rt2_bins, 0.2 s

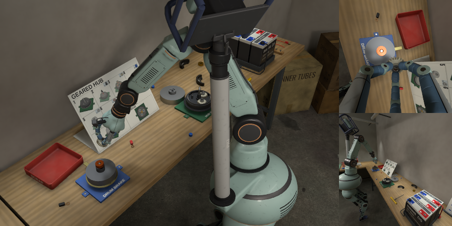R 389 358 197, 31 34 -89, 82 -56 8, 15, tips 0 -15 146, 14 8 145, -13 8 145. Base. Camera -510 840 1133, 57 -53 -63, -69 -73 -1

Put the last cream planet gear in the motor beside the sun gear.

0 136 96 136 134 126 106 254 128 128 128 128 128 128 128 128 128 128 128 128
